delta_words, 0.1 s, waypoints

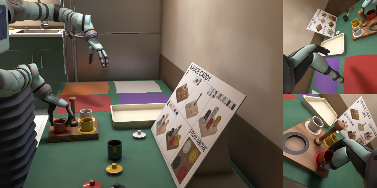R -283 426 1024, 1 100 -4, 100 -1 3, 40, tips 13 9 105, 18 62 105, 4 63 105. L -198 282 1381, 0 100 0, -75 0 66, 81, tips 13 10 103, 18 -89 104, 3 -89 105. Base. Camera 483, 0 29 96, 100 -1 0

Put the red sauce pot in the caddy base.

R left 1 up 1 open 2t500498500i500501500m500501500 L right 0 tipaway 0t500500500 B500500500
